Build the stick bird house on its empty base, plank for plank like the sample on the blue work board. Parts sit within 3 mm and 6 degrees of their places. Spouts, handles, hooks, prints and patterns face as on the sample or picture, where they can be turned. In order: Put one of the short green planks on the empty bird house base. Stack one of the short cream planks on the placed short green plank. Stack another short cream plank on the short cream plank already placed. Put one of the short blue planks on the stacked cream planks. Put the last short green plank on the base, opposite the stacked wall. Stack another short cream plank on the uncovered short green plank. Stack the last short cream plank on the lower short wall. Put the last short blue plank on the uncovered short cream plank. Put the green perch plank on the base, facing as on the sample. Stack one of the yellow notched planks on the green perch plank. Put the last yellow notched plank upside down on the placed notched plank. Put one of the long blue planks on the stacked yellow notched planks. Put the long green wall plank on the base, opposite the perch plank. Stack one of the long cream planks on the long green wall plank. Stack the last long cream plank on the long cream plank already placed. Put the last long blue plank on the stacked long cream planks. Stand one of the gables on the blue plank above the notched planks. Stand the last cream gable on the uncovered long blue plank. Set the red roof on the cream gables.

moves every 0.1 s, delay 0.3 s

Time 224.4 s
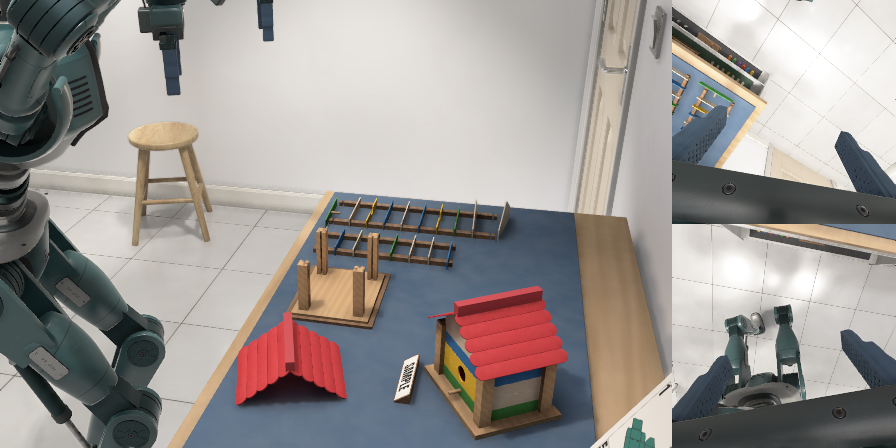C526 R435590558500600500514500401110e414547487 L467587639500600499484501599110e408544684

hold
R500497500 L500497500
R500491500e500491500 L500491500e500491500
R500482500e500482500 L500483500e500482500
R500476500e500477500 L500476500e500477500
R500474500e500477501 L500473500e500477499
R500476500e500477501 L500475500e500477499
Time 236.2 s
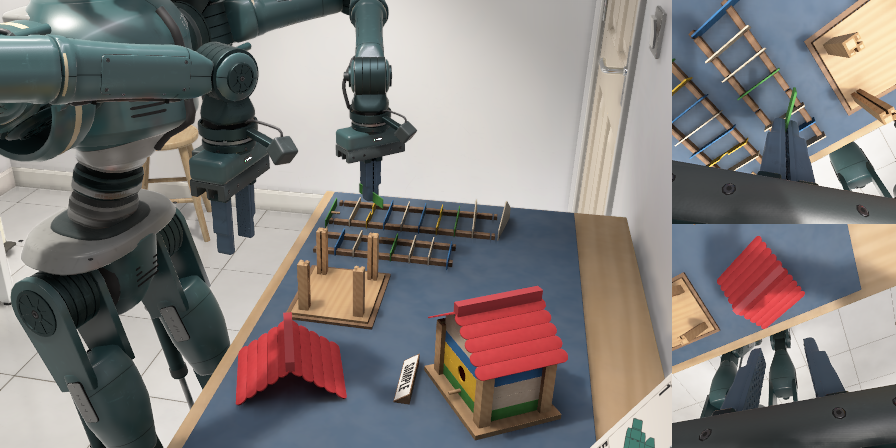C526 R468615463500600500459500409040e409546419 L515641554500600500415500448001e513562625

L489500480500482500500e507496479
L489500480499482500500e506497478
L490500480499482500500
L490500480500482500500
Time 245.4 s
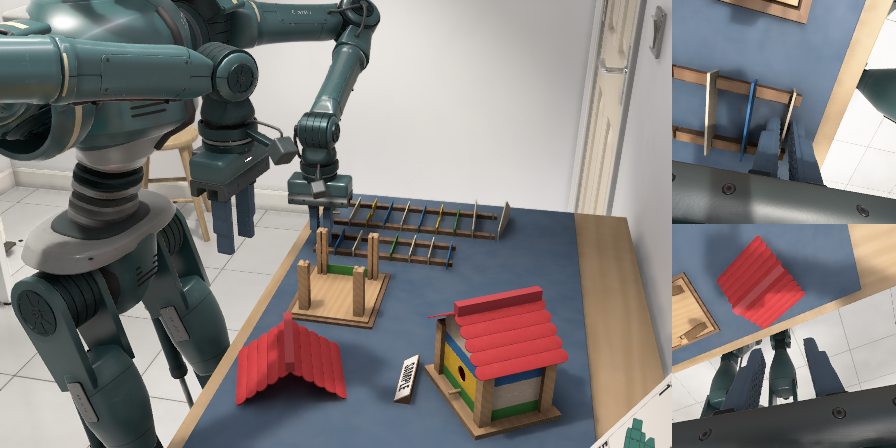C526 R468615463500600500459500409040e409546419 L493668567501600500403501524002e511579631

L500497500
L500491500
L500484500500499500500
L500478500500496500500
L500476500500492500500
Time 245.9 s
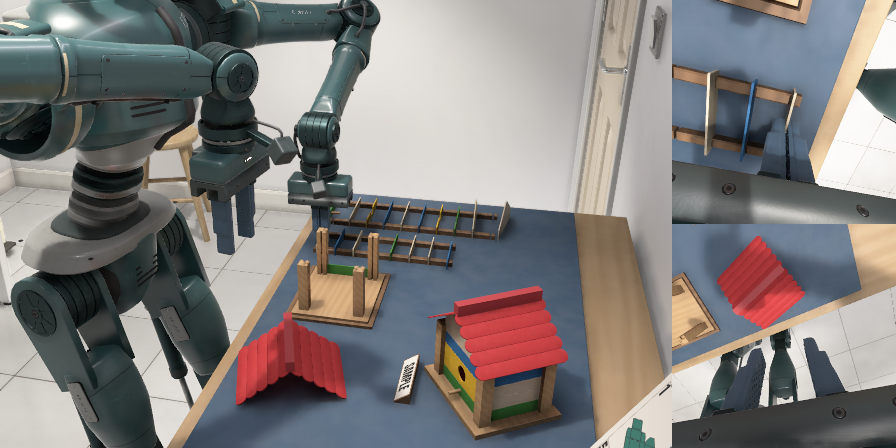C526 R468615463500600500459500409040e409546419 L493667567500600500403500524001e511578632

L499476501500487500500
L500477500500483500500
L500477500500481500500
Re500501500 L501479498500481501500e499489501
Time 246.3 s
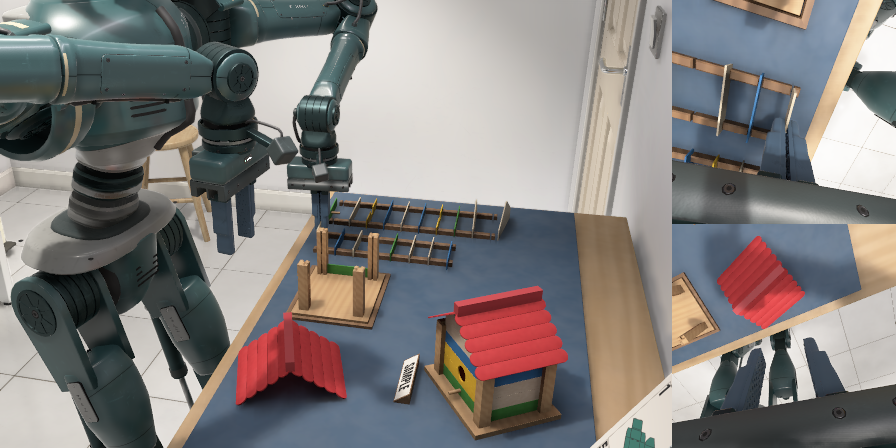C526 R468615463500600500459500409040e409546419 L493658567500600500401501515001e509575635

L501480496500482501500
L502483494501482500500
L503485492500482500500
L504488489500482500500
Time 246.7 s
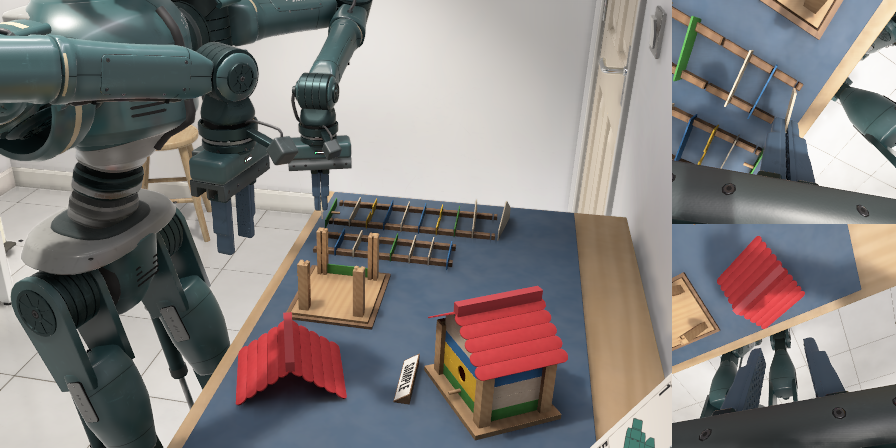C526 R468615463500600500459500409040e409547419 L494648566500600500401500488001e509571636

L505491487500482500500
L505493484500482500500
L506495482500481500500
L507497480500482500500
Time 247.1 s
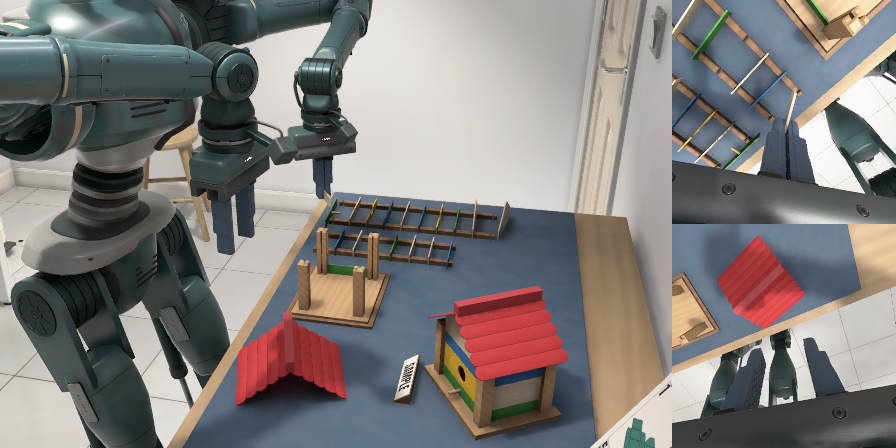C526 R468615463500600500459500409040e409547419 L495642563500600501408500462001e511569632

L508499479500482500500
L508500478499482500500e508497477
L508500478499482500500
L508499478499482500500
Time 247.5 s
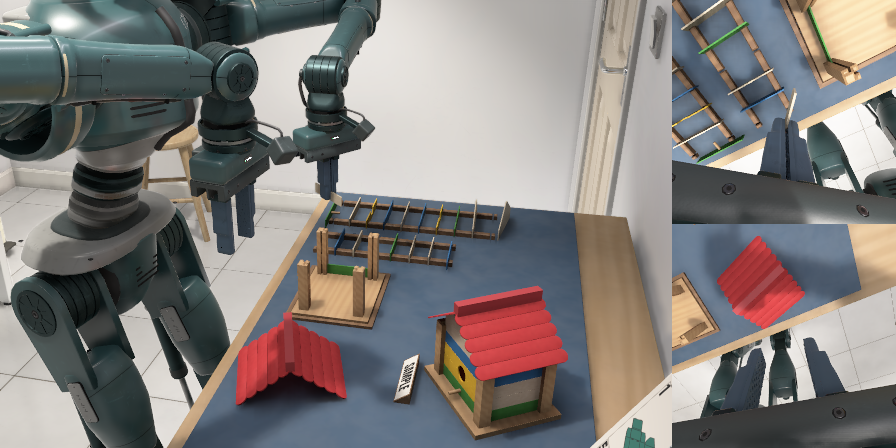C526 R468615463500600500459500409040e409547419 L498641555500600501421500438001e515568624

L508499477499481500500
L508500477500481500500
L508500477500482500500
L507502480500482500500
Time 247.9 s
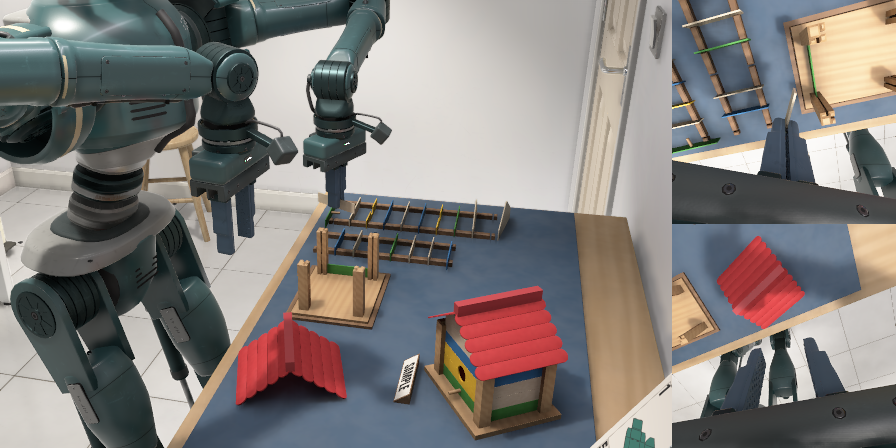C526 R468615463500600500459500409040e409547419 L501640545500600500441500419001e518568615

L505506484500482500500
L504509490499486500500
L502509495499492500500
L500507499
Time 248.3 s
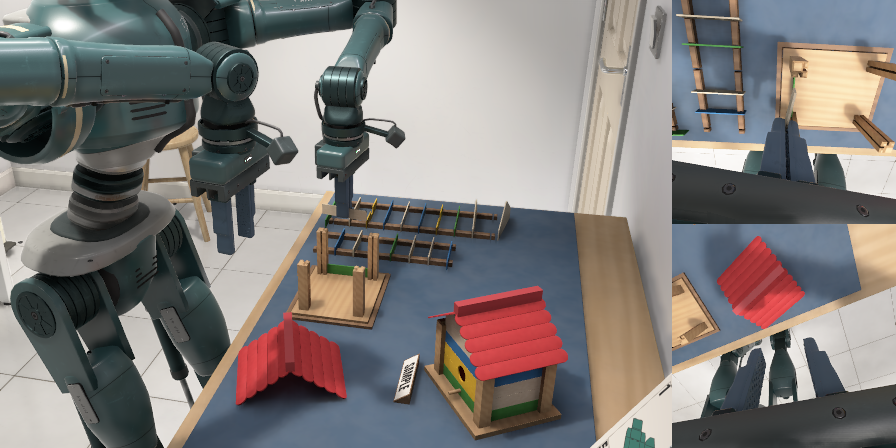C526 R468615463500600500459500409040e409547419 L504641536499600501466500406001e520569606

L500504500500499500500
hold
hold
hold
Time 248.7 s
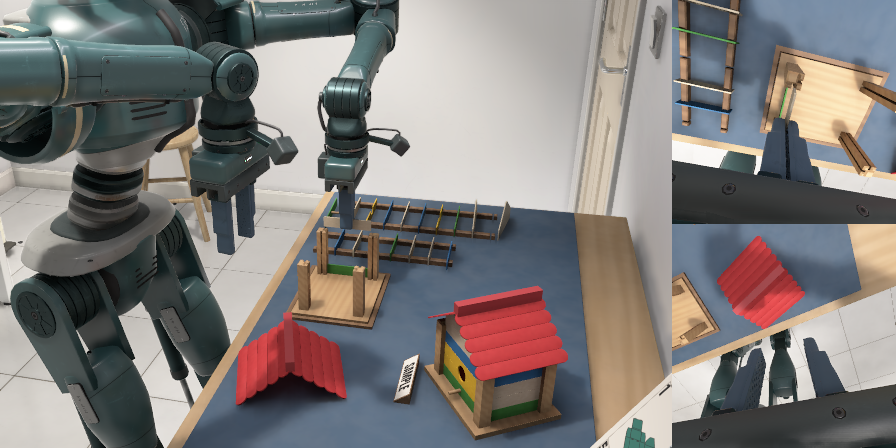C526 R468615463500600500459500409040e409547419 L505644534499600500476500403001e520571605

L501502500
L501504500500501500500
L501506500
L500508500
L500513500
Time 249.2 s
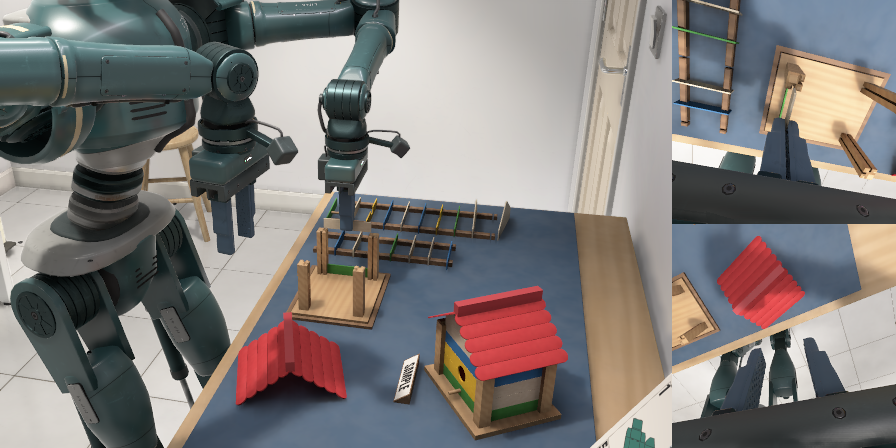C526 R468615463500600500459500409040e409547419 L505645534499600500476500403001e520571605

L500518500
L500520500e501506495
L500521500e500508495
L501520500
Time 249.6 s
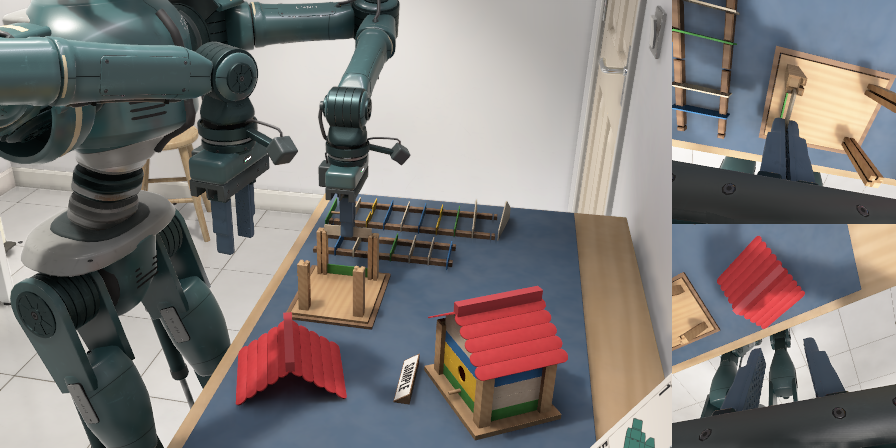C526 R468615463500600500459500409040e409547419 L505650534499600500475500403001e520574604

L500519500
L500515500
L500509500
L501504500
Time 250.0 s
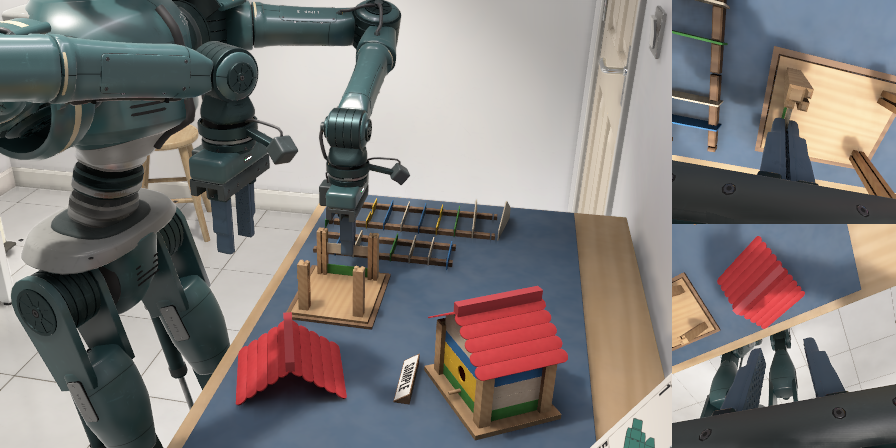C526 R468615463500600500459500409040e409546419 L505658534499600500475500403001e520578602

hold
R500500500
hold
L500500500500500500515
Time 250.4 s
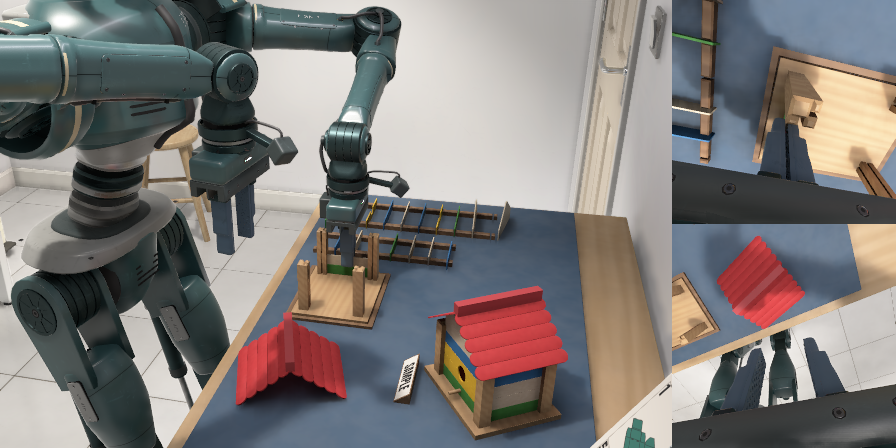C526 R468615463500600500459500409040e409546419 L505662534499600500475500403001e520579602

hold
hold
hold
L500499500
L500493500
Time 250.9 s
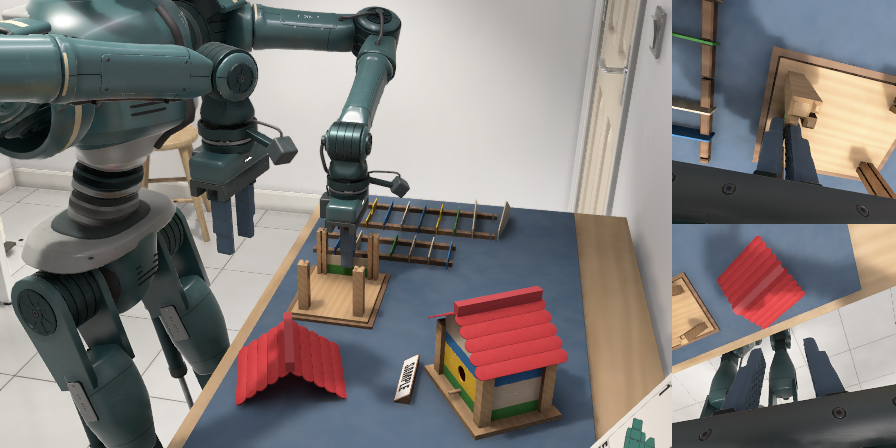C526 R468615463500600500459500409040e409546419 L505662534499600500475500403014e520579602

L500484500
L500472500
L500464501500500500511
L501463504
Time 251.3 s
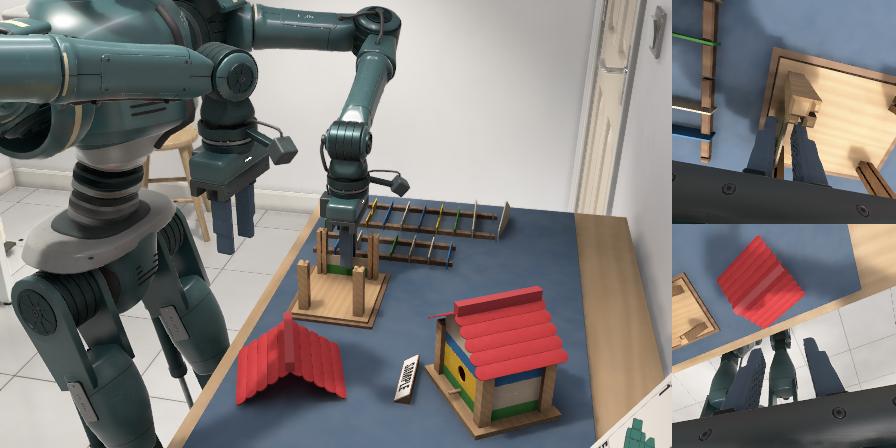C526 R468615463500600500459500409040e409546419 L505660534499600500475500403016e520578603

L501469507500502500500e498480511
L501480509500509500500
L502492511501515500500
L503498513501518500500
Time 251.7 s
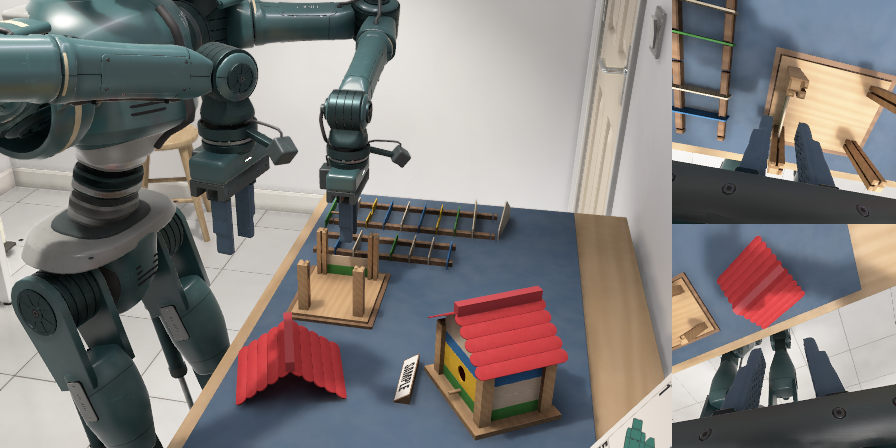C526 R468615463500600500459500409040e409546419 L505645535499600500475500403027e520570607

L503501515500519500500
L503503516500519500500
L502504516500518500500
L503504516500518500500
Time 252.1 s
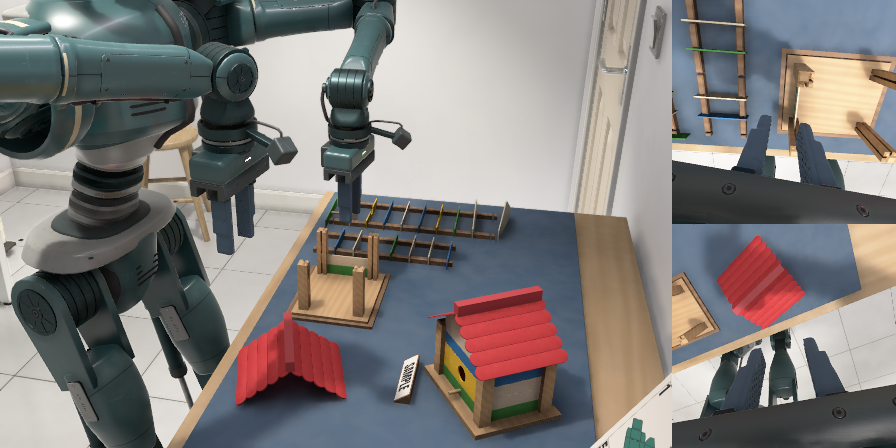C526 R468615463500600500459500409040e409546419 L506642540499600501454500411027e518568612

L503504517500518500500
L503504517500518500500
L503504517501519500500
L503504516501519500500
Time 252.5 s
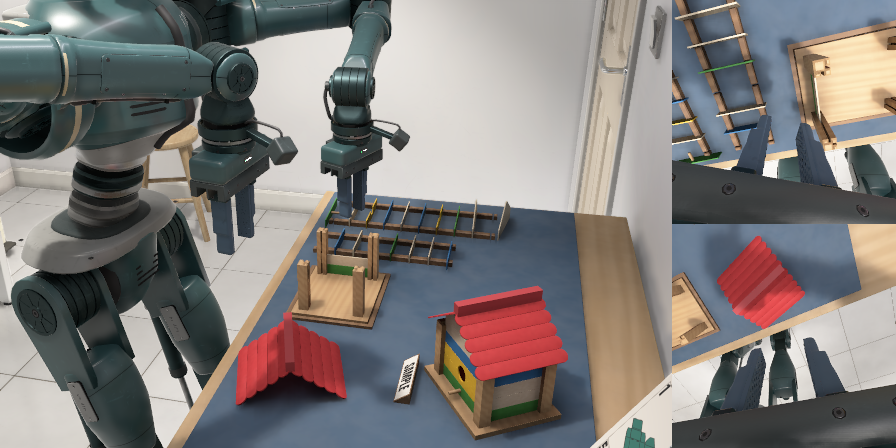C526 R468615463500600500459500409040e409546419 L507643547499600500432500427027e516569620

L503504515500518499500
L503505514500518499500
L502507513500518500500
L502509511500519500500
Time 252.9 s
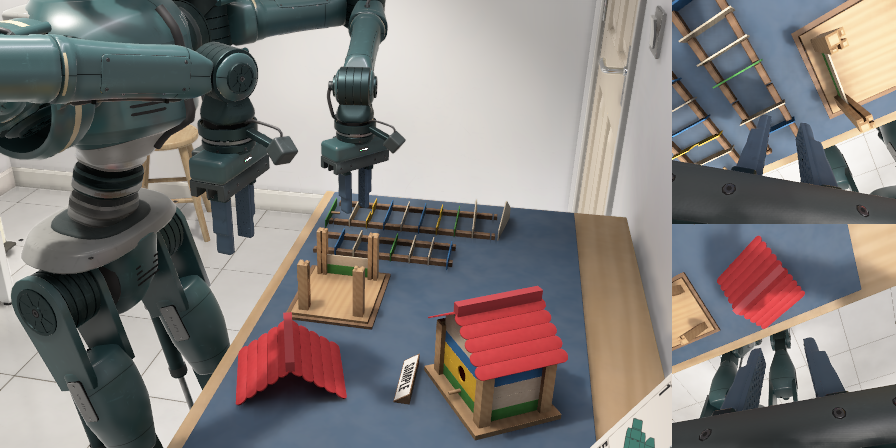C526 R468615463500600500459500409040e409546419 L509645554500600501414500448027e514570627

L502509509500519500500
L501510508500518500500e497501504
L501512507500518500500e498500503
L501513504500519500500
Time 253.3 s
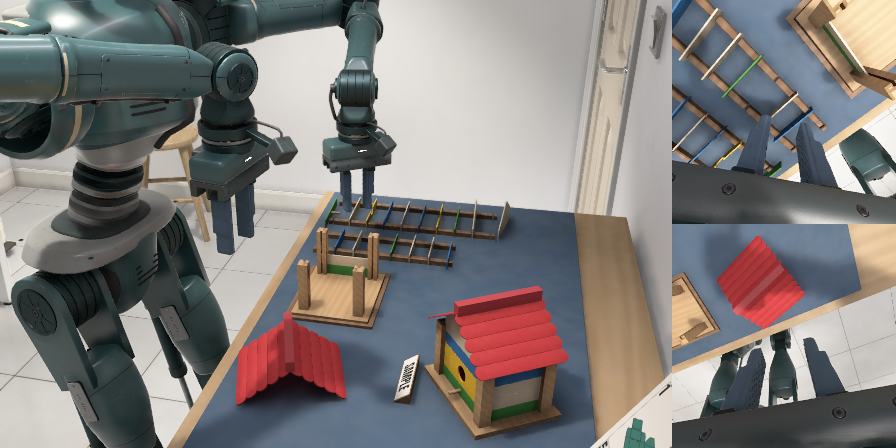C526 R468615463500600500459500409040e409546419 L510648559500600500403500474027e512571631

L501514503500518500500
L500516502500518500500
L501516501500518500500
L500516500500513500500
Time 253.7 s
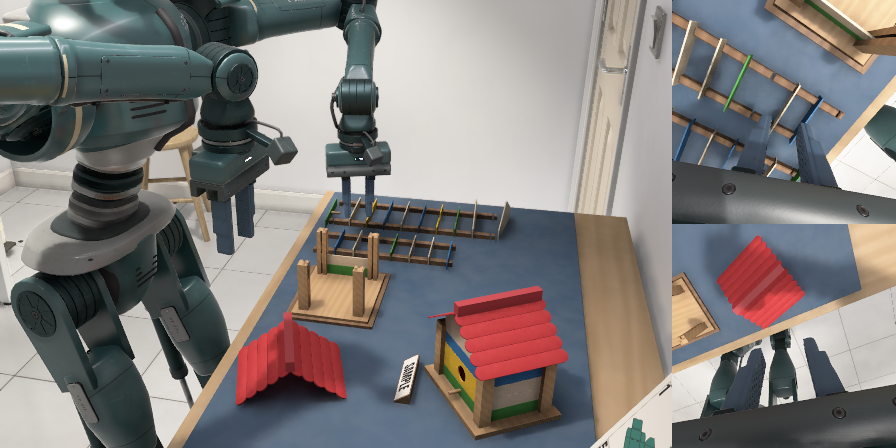C526 R468615463500600500459500409040e409547419 L510653562500600500400500501027e511572632

L500514500500508500500
L500508500
hold
L500500500
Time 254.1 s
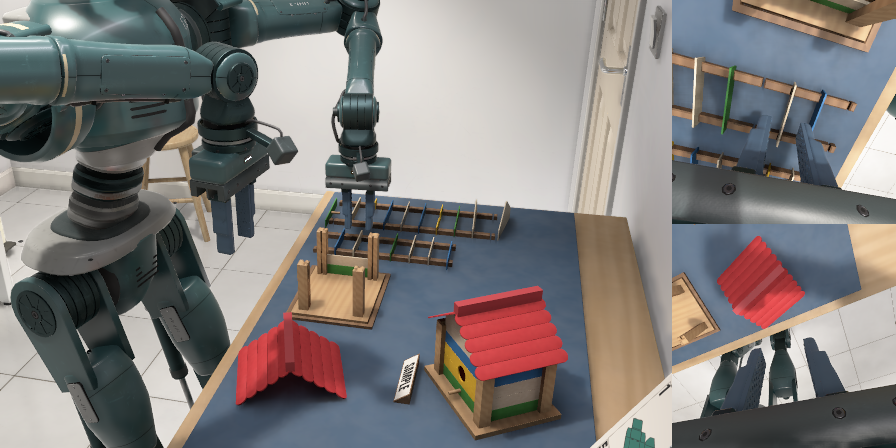C526 R468615463500600500459500409040e409547419 L510660562500600500403500523027e512575631

hold
L499501500500500500493
L499505501501499500500
L498509502
L499512502
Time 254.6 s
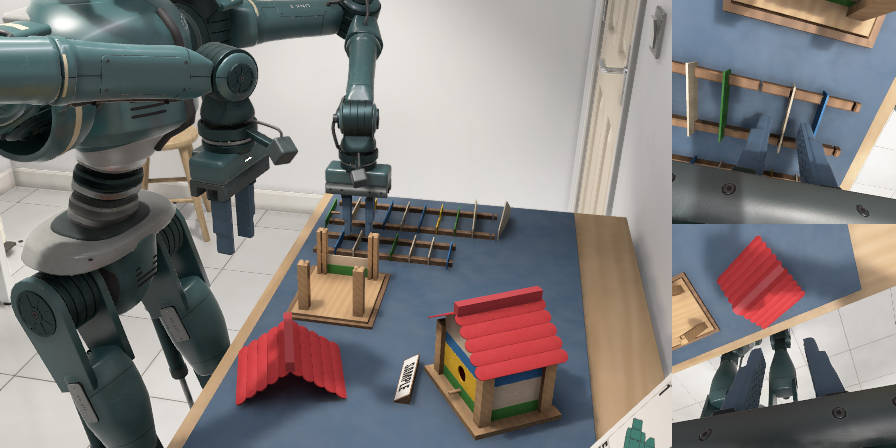C526 R468615463500600500459500409040e409547419 L510662562500600500403500525023e512575630

L500513501
L500511500
L500509500
hold
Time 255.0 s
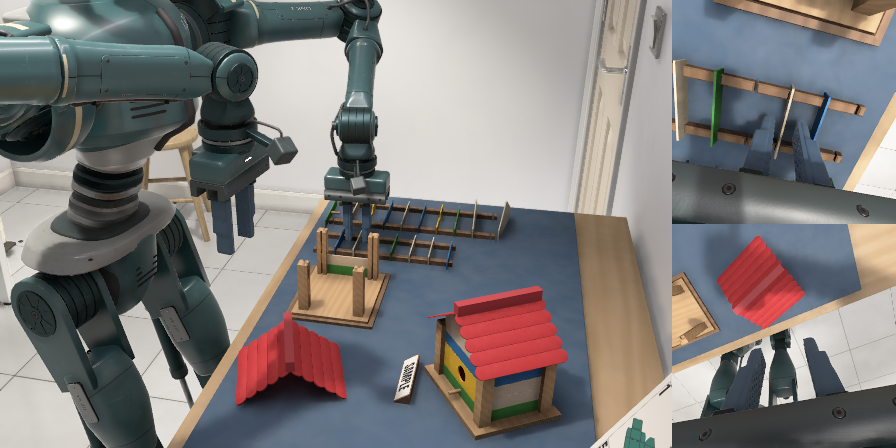C526 R468615463500600500459500409040e409547419 L510666563500600501403500524020e512578629

L500501500
hold
L500500500500500499480
hold
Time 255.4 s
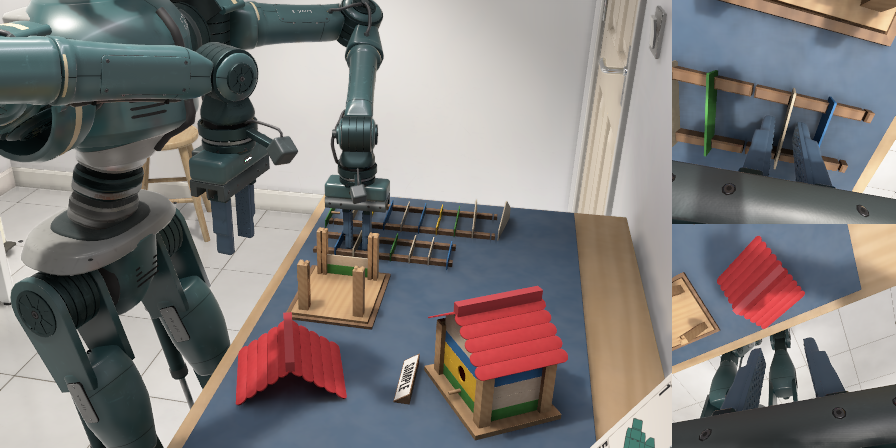C526 R468615463500600500459500409040e409547419 L510668563500600501403500524020e513579629

hold
hold
hold
hold
L500497500
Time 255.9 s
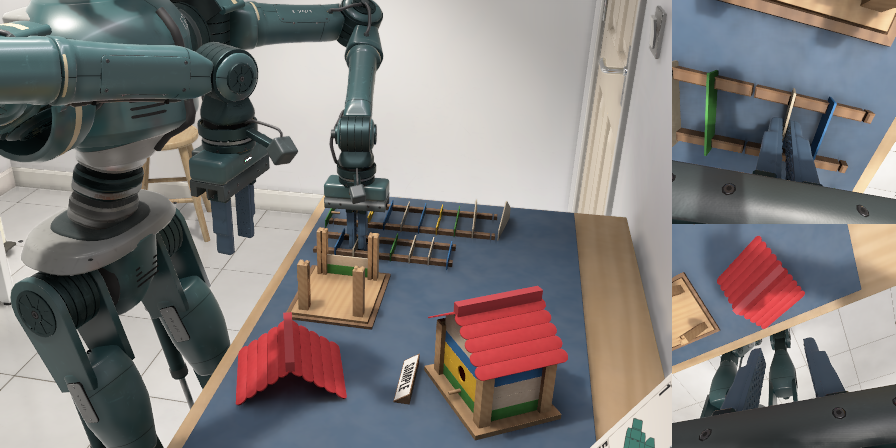C526 R468615463500600500459500409040e409547419 L510668563501600501403501524002e513579629

L500491500
L500484500500498500500
L500479500500496500500e498489505
L500477500500492500500e498488505
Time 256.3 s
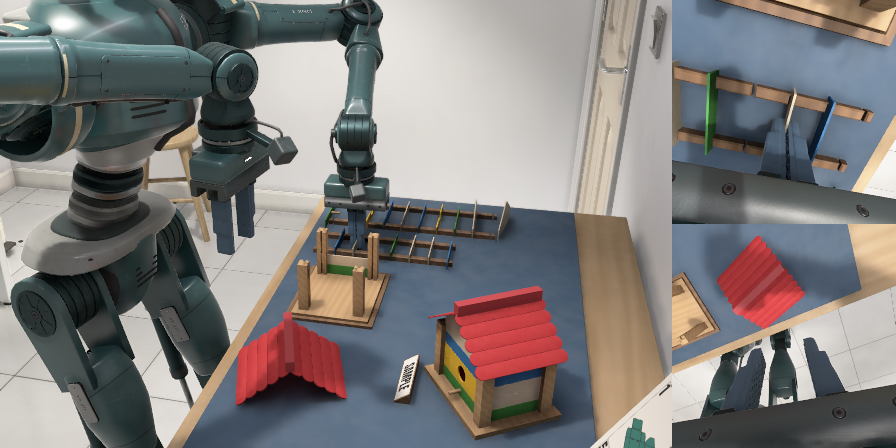C526 R468615463500600500459500409040e409547419 L510667563501600501403501524001e512578629

L500477500500487500500e498490505
L500479500500483501500e497491504
L500479500500482501500
L500480499500482500500
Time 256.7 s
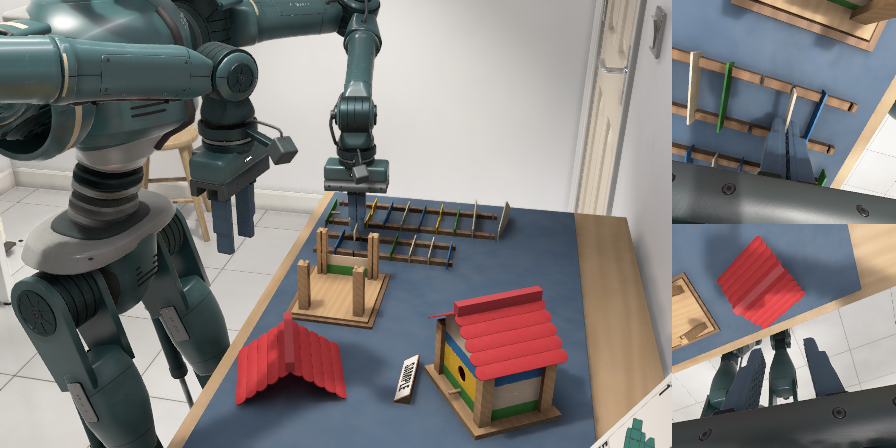C526 R468615463500600500459500409040e409547419 L510657563501600501401501512001e511574632

L499481497500482500500
L499483496500481500500
L499485493500482500500
L499487491500482500500
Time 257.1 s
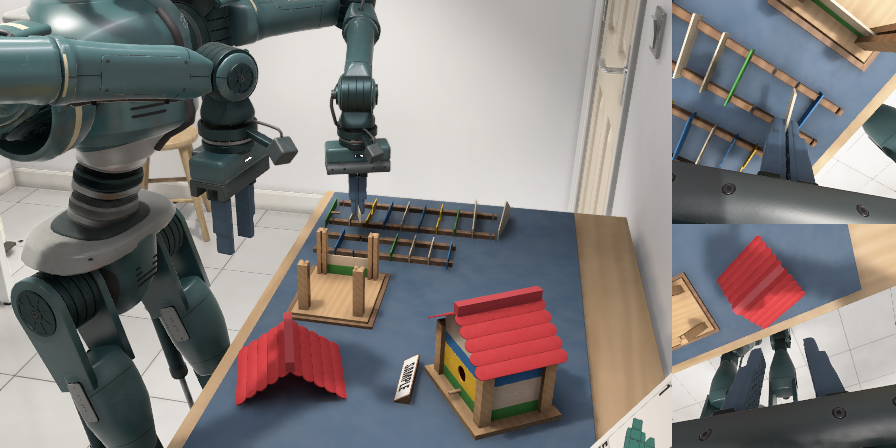C526 R468615463500600500459500409040e409547419 L510649562500600501401500485001e510570633

L498489489500482500500
L498492488500482500500
L498493486500482500500
L497495484500481500500
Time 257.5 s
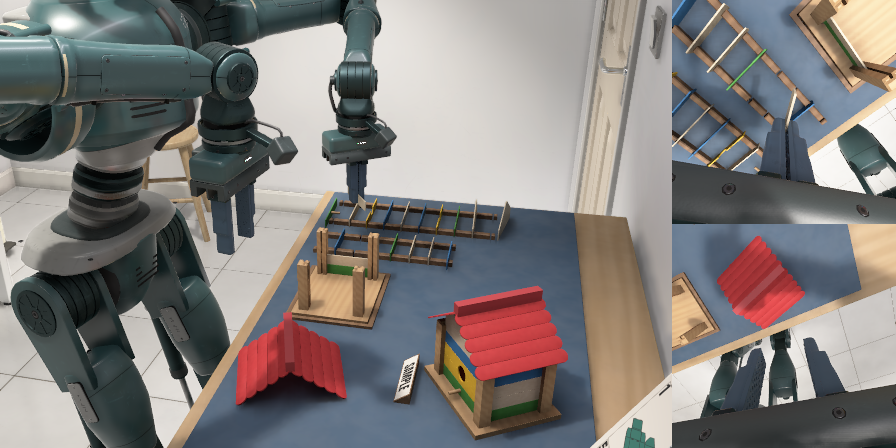C526 R468615463500600500459500409040e409547419 L509643559500600501409500459001e512569631

L497497482500482500500e508496483
L496499480499482500500e508496480
L496500479499482500500
L497500478500481500500
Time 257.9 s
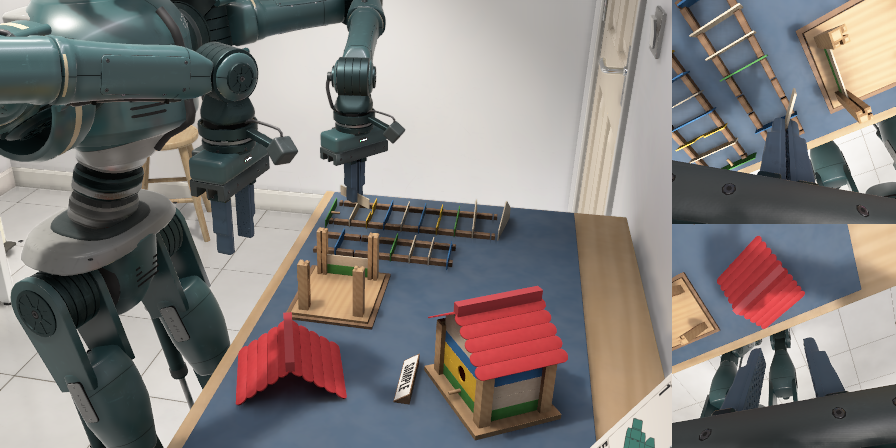C526 R468615463500600500459500409040e409547419 L508641552500600501423500436001e515568624

L497500479500482500500
L496500479499482500500
L496500479499482500500
L497502481500482500500
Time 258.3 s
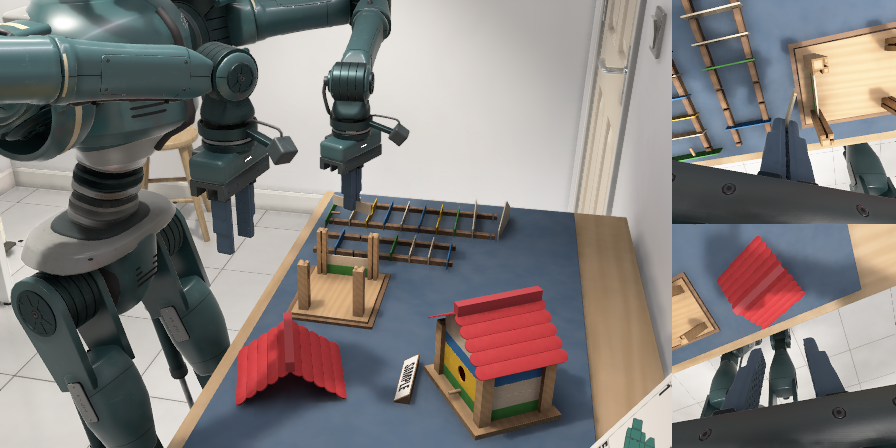C526 R468615463500600500459500409040e409547419 L506641543500600501444500417001e518567614

L498506485500482501500
L499508491500485501500
L499509496499491500500
L500507499
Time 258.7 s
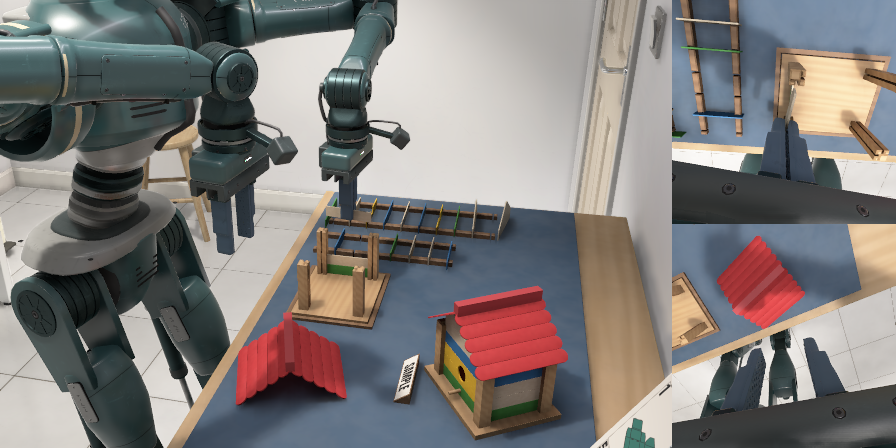C526 R468615463500600500459500409040e409547419 L505642535499600501468500405001e520569606

L500504500500499500500
hold
hold
hold
